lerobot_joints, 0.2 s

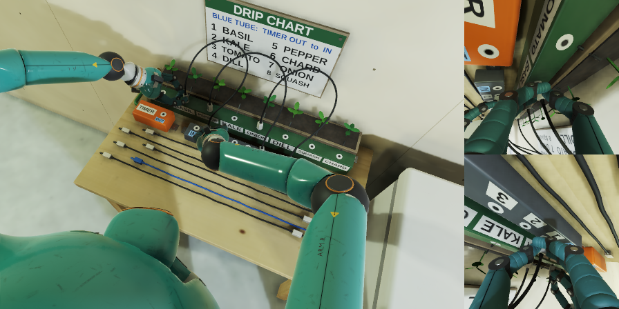R joints 78 22 -95 82 22 -45 -29, 542 88 776, 61 37 -70, -69 68 -25, 0, tips 0 -9 144, 12 -6 141, -12 12 146. L joints 71 58 -88 71 -47 23 9, 613 217 805, 45 -54 -71, 89 34 30, 0, tips 0 9 145, 12 5 141, -12 -13 146. Torso joints 481. Base. Camera 91 -140 1567, 45 15 -88, 38 -92 3
{"right_j1.pos": 78.1, "right_j2.pos": 21.7, "right_j3.pos": -94.6, "right_j4.pos": 81.7, "right_j5.pos": 21.9, "right_j6.pos": -44.7, "right_j7.pos": -28.6, "right_grip.pos": 0, "right_thumb_x.pos": 0.0, "right_thumb_y.pos": -9.0, "right_thumb_z.pos": 144.2, "right_index_x.pos": 11.5, "right_index_y.pos": -5.7, "right_index_z.pos": 141.0, "right_middle_x.pos": -11.5, "right_middle_y.pos": 12.3, "right_middle_z.pos": 146.5, "left_j1.pos": 70.7, "left_j2.pos": 57.6, "left_j3.pos": -87.7, "left_j4.pos": 71.3, "left_j5.pos": -47.4, "left_j6.pos": 22.7, "left_j7.pos": 8.9, "left_grip.pos": 0, "left_thumb_x.pos": 0.0, "left_thumb_y.pos": 8.5, "left_thumb_z.pos": 144.6, "left_index_x.pos": 11.5, "left_index_y.pos": 5.1, "left_index_z.pos": 141.3, "left_middle_x.pos": -11.5, "left_middle_y.pos": -12.9, "left_middle_z.pos": 145.9, "t1.pos": 480.8, "forward.pos": 0.0, "left.pos": 0.0, "turn_left.pos": 0.0}

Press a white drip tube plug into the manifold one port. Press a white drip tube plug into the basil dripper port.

{"right_j1.pos": 78.1, "right_j2.pos": 20.8, "right_j3.pos": -95.8, "right_j4.pos": 79.7, "right_j5.pos": 21.8, "right_j6.pos": -43.3, "right_j7.pos": -28.0, "right_grip.pos": 0, "right_thumb_x.pos": 0.0, "right_thumb_y.pos": 17.4, "right_thumb_z.pos": 128.7, "right_index_x.pos": 11.5, "right_index_y.pos": -16.5, "right_index_z.pos": 134.5, "right_middle_x.pos": -11.5, "right_middle_y.pos": -18.7, "right_middle_z.pos": 129.5, "left_j1.pos": 69.9, "left_j2.pos": 56.4, "left_j3.pos": -87.3, "left_j4.pos": 69.6, "left_j5.pos": -47.4, "left_j6.pos": 23.2, "left_j7.pos": 7.9, "left_grip.pos": 0, "left_thumb_x.pos": 0.0, "left_thumb_y.pos": -18.8, "left_thumb_z.pos": 128.1, "left_index_x.pos": 11.5, "left_index_y.pos": 17.2, "left_index_z.pos": 133.1, "left_middle_x.pos": -11.5, "left_middle_y.pos": 16.2, "left_middle_z.pos": 130.0, "t1.pos": 479.5, "forward.pos": 0.1, "left.pos": 0.0, "turn_left.pos": 0.0}
